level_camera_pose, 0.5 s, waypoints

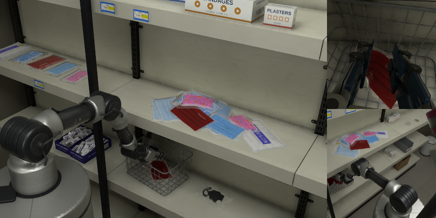R -28 1146 1561, 44 58 68, 75 18 -63, 34. Camera 1270, 0 49 87, 100 0 0
R493786640544558568575518437034

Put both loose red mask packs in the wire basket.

R482758606544566561570517431046
